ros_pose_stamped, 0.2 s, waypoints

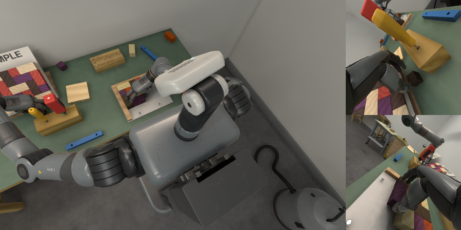R 408 7 59, 0 23 -97, 0 97 23, 77, tips 17 0 123, 28 93 125, 6 93 125, -13 40 66. L 562 474 71, 24 -5 -97, 7 100 -4, 45, tips 17 -16 124, 26 -78 125, 6 -78 125, -13 -40 66. Base. Camera -43 147 905, 30 -28 -91, -49 -87 10
right_pose: {position: {x: 0.4078, y: 0.0065, z: 0.0593}, orientation: {x: 0.001, y: -0.993, z: -0.117, w: 0.001}}
right_gripper: {position: 0.0771}
right_thumb: {thumb_x: 0.0166, thumb_y: -0.0005, thumb_z: 0.1235}
right_index: {index_x: 0.0278, index_y: 0.0932, index_z: 0.1247}
right_middle: {middle_x: 0.0056, middle_y: 0.0932, middle_z: 0.1246}
right_ring: {ring_x: -0.0131, ring_y: 0.0401, ring_z: 0.0661}
left_pose: {position: {x: 0.5618, y: 0.4739, z: 0.0711}, orientation: {x: 0.034, y: 0.991, z: -0.023, w: 0.124}}
left_gripper: {position: 0.0452}
left_thumb: {thumb_x: 0.0167, thumb_y: -0.0160, thumb_z: 0.1237}
left_index: {index_x: 0.0263, index_y: -0.0775, index_z: 0.1246}
left_middle: {middle_x: 0.0056, middle_y: -0.0777, middle_z: 0.1247}
left_ring: {ring_x: -0.0131, ring_y: -0.0403, ring_z: 0.0663}
base: {forward: 0.0000, left: 0.0000, turn_left: 0.000}

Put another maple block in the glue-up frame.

right_pose: {position: {x: 0.4086, y: 0.0037, z: 0.0747}, orientation: {x: 0.001, y: -0.993, z: -0.117, w: 0.001}}
right_gripper: {position: 0.0778}
right_thumb: {thumb_x: 0.0166, thumb_y: -0.0013, thumb_z: 0.1235}
right_index: {index_x: 0.0278, index_y: 0.0943, index_z: 0.1247}
right_middle: {middle_x: 0.0056, middle_y: 0.0943, middle_z: 0.1246}
right_ring: {ring_x: -0.0131, ring_y: 0.0401, ring_z: 0.0664}
left_pose: {position: {x: 0.5622, y: 0.4736, z: 0.0718}, orientation: {x: 0.034, y: 0.992, z: -0.024, w: 0.120}}
left_gripper: {position: 0.0457}
left_thumb: {thumb_x: 0.0168, thumb_y: -0.0153, thumb_z: 0.1237}
left_index: {index_x: 0.0267, index_y: -0.0778, index_z: 0.1246}
left_middle: {middle_x: 0.0056, middle_y: -0.0780, middle_z: 0.1247}
left_ring: {ring_x: -0.0131, ring_y: -0.0403, ring_z: 0.0666}
base: {forward: -0.0002, left: 0.0000, turn_left: 0.000}
